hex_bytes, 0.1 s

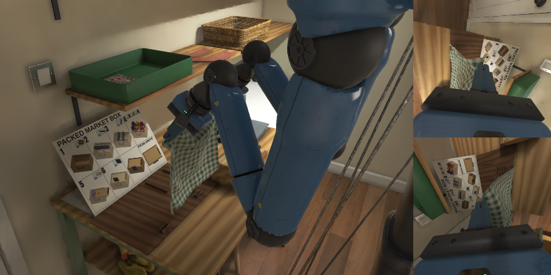R 20 404 932, -51 81 31, 69 59 -42, 2. L -92 405 745, -55 79 26, -68 -61 41, 2. Base. Camera 815, 0 48 88, 100 0 0

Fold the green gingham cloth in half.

7D98747FC7E37FC7F2FFF83578A7FB8128257FEFDE800800800
